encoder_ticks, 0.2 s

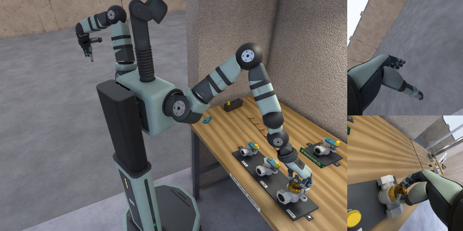R joints 145 25 -67 121 -10 14 21, 223 -622 98, -3 -3 -100, 18 -98 2, 22, tips 13 22 104, 20 56 106, 5 57 105, -8 34 53. L joints 167 10 -115 111 -43 -23 -7, 75 629 319, 0 3 -100, -31 -95 -3, 81, tips 13 10 103, 18 -89 104, 3 -89 105, -11 -90 102. Torso joints 719. Base. Camera -436 -739 810, 52 63 -58, 74 -67 -7
3699,2327,1286,3428,1939,2208,2281,22,13,22,104,20,56,106,5,57,105,-8,34,53,3948,2163,743,3313,1564,1790,1968,81,13,10,103,18,-89,104,3,-89,105,-11,-90,102,719,0,0,2048

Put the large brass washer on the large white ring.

3700,2324,1286,3437,1940,2214,2281,26,13,19,104,20,59,106,5,59,105,-8,34,54,3949,2164,743,3313,1564,1790,1968,81,13,10,103,18,-89,104,3,-89,105,-11,-90,102,719,0,0,2048
